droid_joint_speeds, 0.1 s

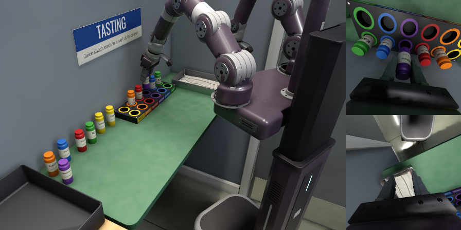R joints -5 34 -12 139 0 18 -5, 361 -163 149, 0 0 -100, -17 98 0, 44. L joints -5 50 6 84 -24 24 50, 603 181 118, 31 14 -94, -42 91 0, 37. Torso joints 751. Base. Camera -466 854 706, 66 -52 -54, -61 -79 2

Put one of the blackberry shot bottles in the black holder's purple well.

[0.00, 0.00, 0.00, 0.00, 0.00, 0.00, 0.00, 0.53, 0.01, 0.12, 0.04, -0.09, -0.07, -0.07, 0.07, 0.64, 0.000, 0.000, 0.000, 0.00]
